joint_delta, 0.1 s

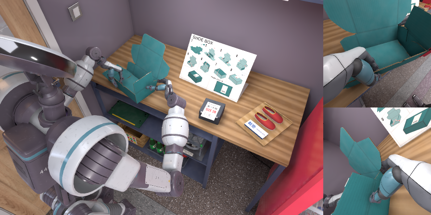R joints 37 16 -31 94 72 -42 48, 689 126 938, -16 98 -14, 96 13 -24, 92, tips 18 5 155, 30 116 156, 6 120 154. L joints 28 30 8 101 59 -100 5, 582 353 891, -41 -37 -84, -91 27 32, 0, tips 24 -48 151, 29 -66 152, 6 -69 152. Torso joints 524. Base. Camera -82 -587 1953, 49 42 -77, 60 -80 -6

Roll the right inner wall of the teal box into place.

R500500500506499480543514t504488499i500507499m500504500 L499499496495497500498500t501478491i500511496m500503499 B500500500
